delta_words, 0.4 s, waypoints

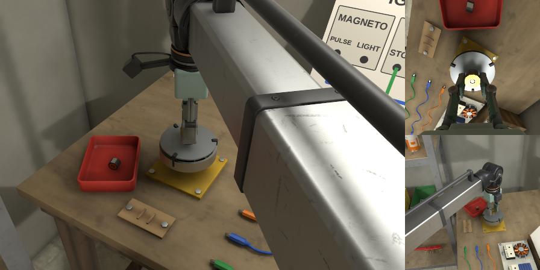R -4 380 492, 0 100 0, -6 0 100, 30. Base. Camera 481, 3 62 78, 100 -5 0

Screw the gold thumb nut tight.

R up 14 ccw 1 open 28 B500500500
